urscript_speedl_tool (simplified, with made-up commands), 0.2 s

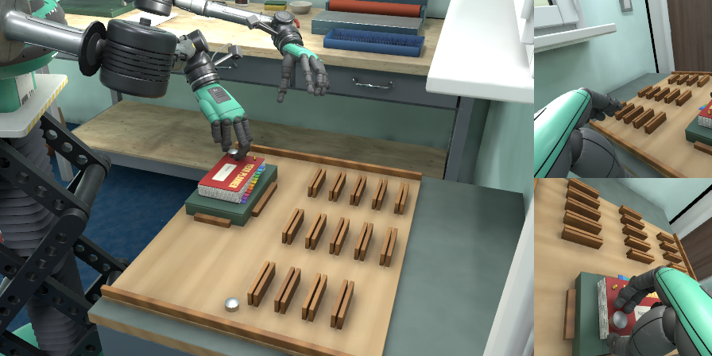R -73 499 943, 2 100 -3, 65 -4 -76, 31, tips 14 24 124, 24 69 125, 7 71 125, -10 40 64, -21 39 58. L 64 443 1108, -11 78 -62, -59 45 67, 96, tips 15 12 123, 21 -106 124, 4 -106 125, -13 -107 122, -28 -104 102. Base. Camera 580, 0 52 86, 100 0 0

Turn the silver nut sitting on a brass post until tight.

right: speedl(in_tool([0.001, 0.000, -0.030, 0.00, 0.00, 0.00]), a=5)
right: rq_move(172)
right: set_thumb([0.000, 0.000, 0.000])
right: set_index([0.000, 0.000, 0.000])
right: set_middle([0.000, 0.000, 0.000])
right: set_ring([0.000, 0.000, 0.000])
right: set_little([0.000, 0.000, 0.000])
left: speedl(in_tool([0.000, 0.000, 0.000, 0.00, 0.00, 0.00]), a=5)
left: rq_move(0)
left: set_thumb([0.000, 0.000, 0.000])
left: set_index([0.000, 0.000, 0.000])
left: set_middle([0.000, 0.000, 0.000])
left: set_ring([0.000, 0.000, 0.000])
left: set_little([0.000, 0.000, 0.000])
set_base([0.000, 0.000, 0.00])
